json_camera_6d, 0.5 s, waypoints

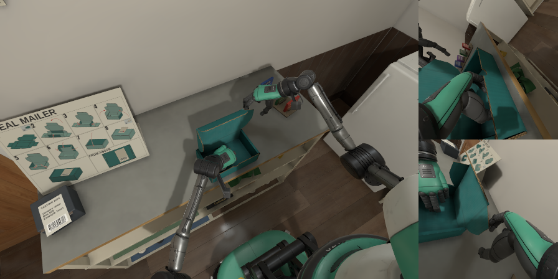R 186 -116 824, -14 49 86, -96 -27 0, 47, tips 15 16 124, 24 78 126, 6 78 125, -10 40 66, -21 39 59. L 55 97 836, -16 24 96, -83 49 -26, 46, tips 14 -16 124, 22 -76 125, 6 -78 125, -10 -40 66, -22 -39 60. Base. Camera 1578, 0 -53 -85
{"right": {"position": [0.186, -0.116, 0.824], "rotation": [-0.229, 0.828, -0.511, -0.963, -0.268, -0.003], "gripper": 0.047, "thumb": [0.015, 0.016, 0.124], "index": [0.024, 0.078, 0.126], "middle": [0.006, 0.078, 0.125], "ring": [-0.010, 0.040, 0.066], "little": [-0.021, 0.039, 0.059]}, "left": {"position": [0.055, 0.097, 0.836], "rotation": [0.531, 0.839, -0.120, -0.832, 0.489, -0.262], "gripper": 0.046, "thumb": [0.014, -0.016, 0.124], "index": [0.022, -0.076, 0.125], "middle": [0.006, -0.078, 0.125], "ring": [-0.010, -0.040, 0.066], "little": [-0.022, -0.039, 0.060]}, "base": [0.000, 0.000, 0.000]}

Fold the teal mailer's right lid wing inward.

{"right": {"position": [0.185, -0.117, 0.827], "rotation": [-0.226, 0.827, -0.515, -0.965, -0.264, -0.001], "gripper": 0.047, "thumb": [0.015, 0.015, 0.124], "index": [0.024, 0.078, 0.125], "middle": [0.006, 0.078, 0.125], "ring": [-0.010, 0.040, 0.066], "little": [-0.022, 0.039, 0.059]}, "left": {"position": [0.054, 0.103, 0.844], "rotation": [0.530, 0.838, -0.129, -0.831, 0.483, -0.276], "gripper": 0.048, "thumb": [0.015, -0.015, 0.125], "index": [0.026, -0.079, 0.126], "middle": [0.006, -0.077, 0.125], "ring": [-0.010, -0.040, 0.065], "little": [-0.021, -0.039, 0.060]}, "base": [0.000, 0.000, 0.000]}
